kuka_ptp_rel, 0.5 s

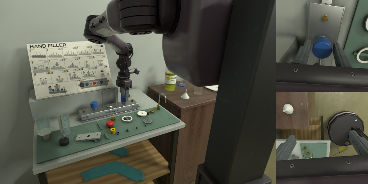R joints 152 58 -147 115 -78 26 -151, 420 -332 362, -1 0 -100, -96 -26 1, 110. L joints 79 19 -108 58 -66 2 53, 572 149 79, 0 0 -100, -98 -19 0, 45. Torso joints 841. Camera -404 382 531, 88 -28 -39, -31 -95 1

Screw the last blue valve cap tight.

L: PTP_REL {A1 -5.49, A2 0.61, A3 12.16, A4 -3.80, A5 -5.62, A6 -8.20, A7 45.52}
